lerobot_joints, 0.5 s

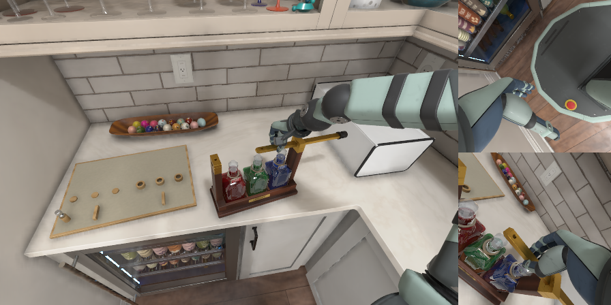R joints 154 36 16 111 28 -4 -31, 532 -282 1134, 0 1 -100, 100 6 0, 13, tips 12 27 104, 17 52 104, 3 52 105, -11 52 102. L joints 15 -2 -2 33 2 18 3, 27 188 481, -61 0 -79, -79 0 61, 81, tips 13 10 103, 18 -89 104, 3 -89 105, -11 -90 102. Torso joints 828. Base. Head -15 45. Camera 132 -23 1563, 68 -19 -71, -26 -96 0
{"right_j1.pos": 153.8, "right_j2.pos": 36.3, "right_j3.pos": 15.9, "right_j4.pos": 111.5, "right_j5.pos": 27.9, "right_j6.pos": -3.8, "right_j7.pos": -30.6, "right_grip.pos": 16, "right_thumb_x.pos": 12.3, "right_thumb_y.pos": 26.7, "right_thumb_z.pos": 104.1, "right_index_x.pos": 17.2, "right_index_y.pos": 51.8, "right_index_z.pos": 104.4, "right_middle_x.pos": 3.0, "right_middle_y.pos": 52.0, "right_middle_z.pos": 104.8, "right_ring_x.pos": -11.0, "right_ring_y.pos": 51.7, "right_ring_z.pos": 102.2, "left_j1.pos": 15.2, "left_j2.pos": -1.9, "left_j3.pos": -1.6, "left_j4.pos": 33.5, "left_j5.pos": 1.5, "left_j6.pos": 17.9, "left_j7.pos": 2.6, "left_grip.pos": 100, "left_thumb_x.pos": 12.6, "left_thumb_y.pos": 10.3, "left_thumb_z.pos": 103.3, "left_index_x.pos": 17.7, "left_index_y.pos": -89.0, "left_index_z.pos": 104.3, "left_middle_x.pos": 3.4, "left_middle_y.pos": -89.5, "left_middle_z.pos": 105.3, "left_ring_x.pos": -10.5, "left_ring_y.pos": -90.1, "left_ring_z.pos": 102.1, "t1.pos": 827.7, "forward.pos": 0.0, "left.pos": 0.0, "turn_left.pos": 0.0, "pan.pos": -15.3, "tilt.pos": 45.0}

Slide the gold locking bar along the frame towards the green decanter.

{"right_j1.pos": 152.9, "right_j2.pos": 33.4, "right_j3.pos": 18.4, "right_j4.pos": 113.1, "right_j5.pos": 28.7, "right_j6.pos": -2.4, "right_j7.pos": -26.2, "right_grip.pos": 0, "right_thumb_x.pos": 14.5, "right_thumb_y.pos": 48.6, "right_thumb_z.pos": 95.1, "right_index_x.pos": 16.9, "right_index_y.pos": 40.2, "right_index_z.pos": 100.1, "right_middle_x.pos": 3.2, "right_middle_y.pos": 45.6, "right_middle_z.pos": 102.1, "right_ring_x.pos": -10.4, "right_ring_y.pos": 47.5, "right_ring_z.pos": 100.5, "left_j1.pos": 15.1, "left_j2.pos": -1.8, "left_j3.pos": -1.7, "left_j4.pos": 33.3, "left_j5.pos": 1.4, "left_j6.pos": 17.8, "left_j7.pos": 2.6, "left_grip.pos": 100, "left_thumb_x.pos": 12.6, "left_thumb_y.pos": 10.3, "left_thumb_z.pos": 103.3, "left_index_x.pos": 17.7, "left_index_y.pos": -89.0, "left_index_z.pos": 104.3, "left_middle_x.pos": 3.4, "left_middle_y.pos": -89.5, "left_middle_z.pos": 105.3, "left_ring_x.pos": -10.6, "left_ring_y.pos": -90.1, "left_ring_z.pos": 102.1, "t1.pos": 827.8, "forward.pos": 0.1, "left.pos": 0.1, "turn_left.pos": 0.0, "pan.pos": -15.3, "tilt.pos": 45.0}
